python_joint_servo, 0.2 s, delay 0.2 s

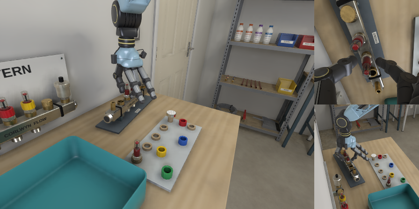R joints -11 54 -26 80 27 51 164, 848 -69 107, 0 0 -100, -99 11 0, 38, tips 0 -32 175, 30 122 160, 0 30 178, -30 123 159. Torso joints 623. Camera 383 385 378, 50 -74 -45, -80 -59 7
arm.servo_j([-0.185, 0.948, -0.447, 1.403, 0.466, 0.891, 2.857])
arm.gripper.move(0.038)
arm.move_thumb(0.000, -0.032, 0.175)
arm.move_index(0.030, 0.122, 0.160)
arm.move_middle(0.000, 0.030, 0.178)
arm.move_ring(-0.030, 0.123, 0.159)
torso.move(0.623)

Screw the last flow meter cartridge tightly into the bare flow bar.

arm.servo_j([-0.198, 0.895, -0.471, 1.397, 0.447, 0.952, 2.869])
arm.gripper.move(0.037)
arm.move_thumb(0.000, -0.031, 0.176)
arm.move_index(0.030, 0.124, 0.157)
arm.move_ring(-0.030, 0.125, 0.157)
